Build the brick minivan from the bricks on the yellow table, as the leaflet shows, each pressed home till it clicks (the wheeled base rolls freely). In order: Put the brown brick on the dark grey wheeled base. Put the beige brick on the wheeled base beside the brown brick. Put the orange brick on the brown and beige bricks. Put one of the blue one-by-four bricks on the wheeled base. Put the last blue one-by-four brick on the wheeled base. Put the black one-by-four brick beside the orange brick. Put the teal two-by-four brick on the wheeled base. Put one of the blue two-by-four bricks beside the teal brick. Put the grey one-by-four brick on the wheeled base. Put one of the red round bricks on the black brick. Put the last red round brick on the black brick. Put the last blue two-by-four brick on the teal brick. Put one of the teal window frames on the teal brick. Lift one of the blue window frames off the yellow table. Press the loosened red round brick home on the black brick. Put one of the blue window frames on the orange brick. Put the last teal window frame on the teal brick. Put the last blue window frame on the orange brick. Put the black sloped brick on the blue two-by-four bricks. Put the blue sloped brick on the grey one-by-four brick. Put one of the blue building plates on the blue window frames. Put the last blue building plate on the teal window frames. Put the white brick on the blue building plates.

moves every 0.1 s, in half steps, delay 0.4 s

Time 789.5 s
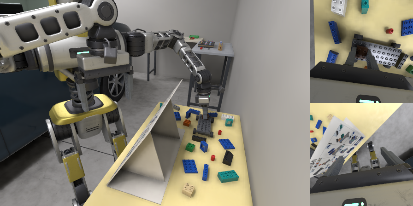C527 R473554354500600500421500439110e415517314 L571621453519598494471500404042e527532509

L502462473500514500500
L505468432500532503511
L509480403502544506500
L511492392504550505500
L501498386504552505500
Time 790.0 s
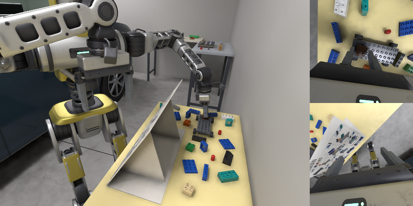C527 R473554355500600500421500439110e415517314 L571616451519598494467500406041e526532510

L491500387504550505500
L478500389502550503500
L465500392504552502500e547498414
L453500397505552503500
L447498399504550502500
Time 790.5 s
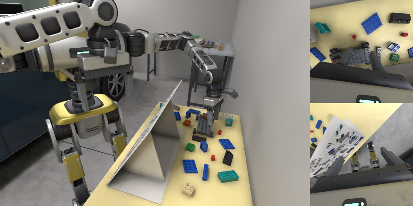C527 R473554354500600500421500439110e415517314 L572613422510599490429500430052e543532490

L440502402504550502500
L441502404504550502500
L441504404506550501500e511500392
L441510404506550501500e502504391
L444516404506550501500e493510388
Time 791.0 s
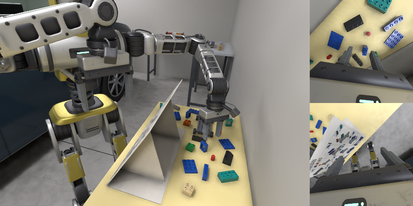C527 R473554354500600500421500439110e415517314 L559613393503600491404500472052e553533465

L445520406504552499500e483514393
L443522407504550499500e473516393
L446522410504548499500e465518395
L454518424503540498500
L468512444502530499500
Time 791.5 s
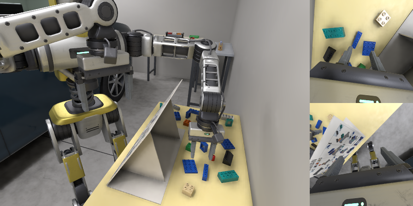C527 R473554354500600500421500439110e415517314 L544616366499600497402500521052e552535435

L482508468500518500500
L493504488
hold
L500500500499500498500
hold
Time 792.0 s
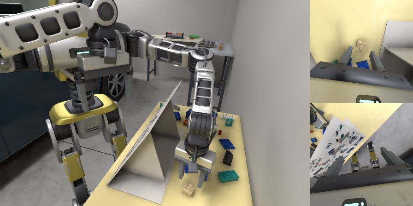C527 R473554354500600500421500439110e415517314 L533621349499600501414499552052e544539414

hold
L503512500
L503534500
L500542500
L498534501
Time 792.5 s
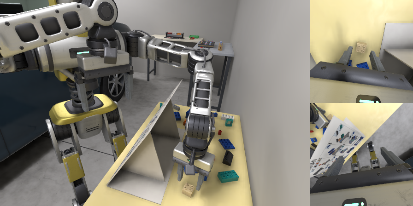C527 R473554354500600500421500439110e415517314 L533621348500600500415500552052e544539414

L497518500
L500506500
hold
L500500500500500500466
hold
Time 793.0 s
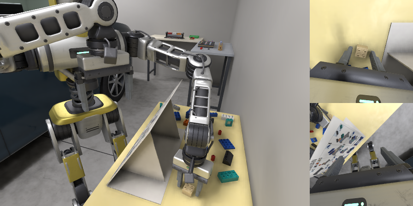C527 R473554354500600500421500439110e415517314 L533629348500600500415500552052e543544413

hold
hold
hold
hold
L500488500
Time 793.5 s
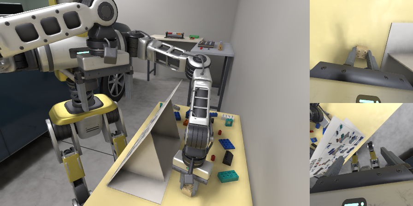C527 R473554354500600500421500439110e415517314 L533629348500600500415500552030e543544413

L502470503
L508446517500496500500
L514434537500494500500e528454542
L524444565500494500500e535458567
L532466587501494502500e537468588
L536486597501492502500
L536496599501492502500
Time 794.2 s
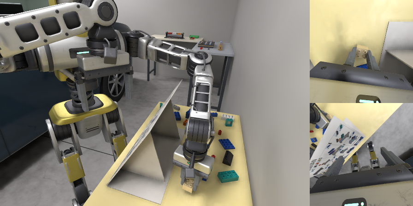C527 R473554354500600500421500439110e415517314 L534621351500600500414501551030e547537419

L536498599500494500500
L537502601502494499500
L539502600503492500500
L537500598501492502500e493490597
L536500599500494500500
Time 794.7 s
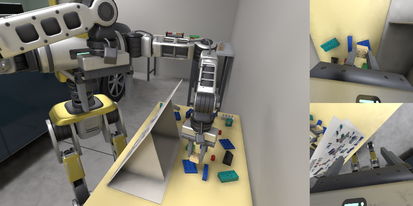C527 R473554354501600500421501439110e415517314 L543614375500600499411500545030e554533445

L536500599500494500500
L537502601502492499500
L539502600502492499500
L537500598501494502500
L537500598500494500500
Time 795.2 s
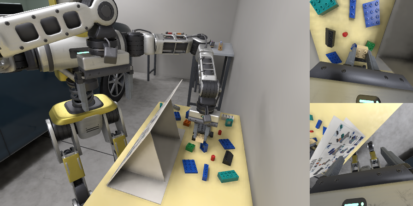C527 R473554354500600500421500439110e415517314 L553614403500600499408500539030e551532473

L536500597500492500500
L535500592500494500500
L527500573502496499500
L518500552502496499500
L510500525
